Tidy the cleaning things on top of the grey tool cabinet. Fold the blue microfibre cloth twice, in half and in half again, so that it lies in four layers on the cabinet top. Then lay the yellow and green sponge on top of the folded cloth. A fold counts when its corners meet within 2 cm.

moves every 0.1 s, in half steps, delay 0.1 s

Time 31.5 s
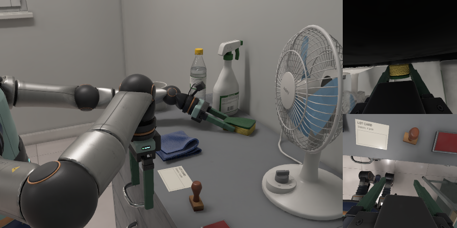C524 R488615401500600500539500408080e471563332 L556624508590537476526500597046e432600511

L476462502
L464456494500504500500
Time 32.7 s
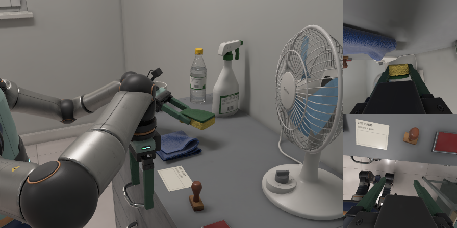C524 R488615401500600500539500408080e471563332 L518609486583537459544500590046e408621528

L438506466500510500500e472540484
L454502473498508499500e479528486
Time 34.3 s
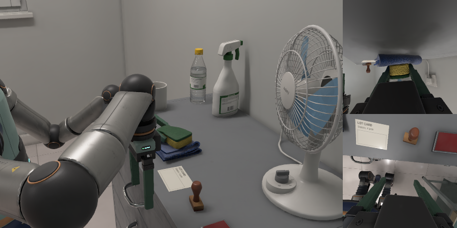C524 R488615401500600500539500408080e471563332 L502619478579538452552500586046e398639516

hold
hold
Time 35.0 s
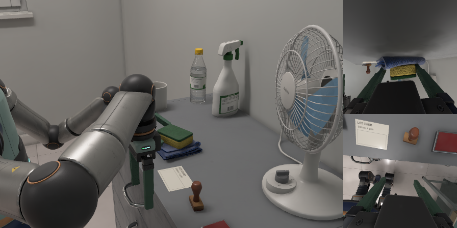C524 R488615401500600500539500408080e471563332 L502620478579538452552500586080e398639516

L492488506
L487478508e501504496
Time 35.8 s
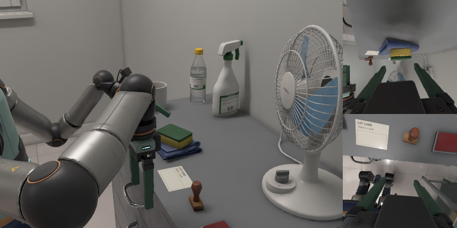C524 R488615401500600500539500408080e471563332 L495605482580537452552499586080e401637516

L487440508e540478489
L492458506
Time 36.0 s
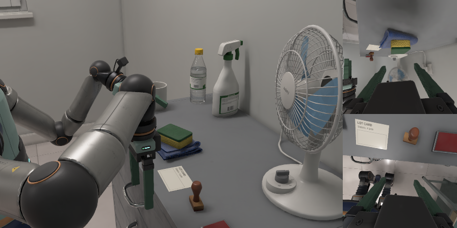C524 R488615401500600500539500408080e471563332 L493598483580537453551499586080e406635515

L495474502
L497488503
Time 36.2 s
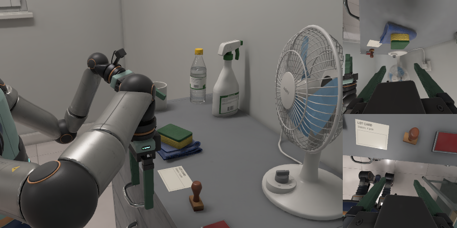C524 R488615401500600500539500408080e471563332 L492593484580538453551499586080e409632515

L497496501498500499500
L500500500
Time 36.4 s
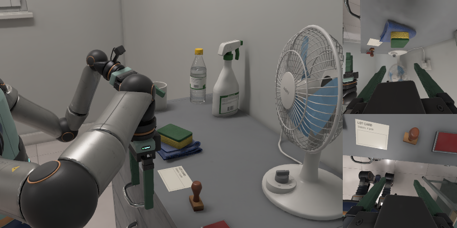C524 R488615401500600500539500408080e471563332 L491591484580538453551499586080e410632515

hold
hold
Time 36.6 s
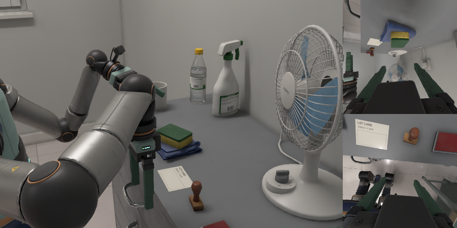C524 R488615401500600500539500408080e471563332 L491591484580537452551500586080e410632515

hold
hold
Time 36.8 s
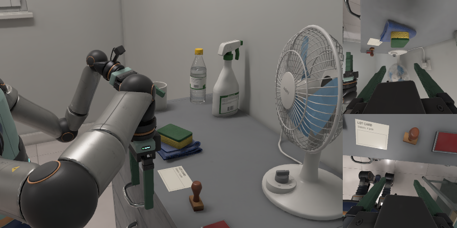C524 R488615401500600500539500408080e471563332 L491591484580537452551500586080e410632515

hold
hold
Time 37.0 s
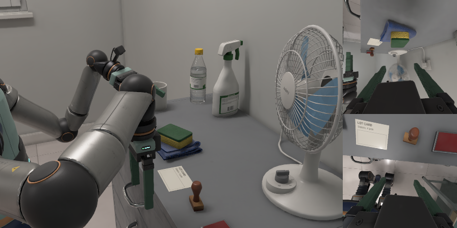C524 R488615401500600500539500408080e471563332 L491591484580537452551500586080e410632515

hold
hold
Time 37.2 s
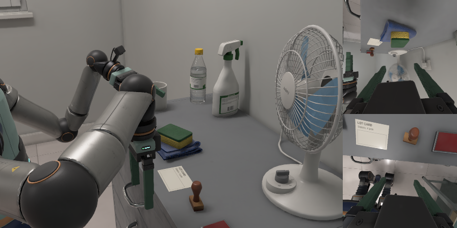C524 R488615401500600500539500408080e471563332 L491591484580537452551500586080e410632515

done
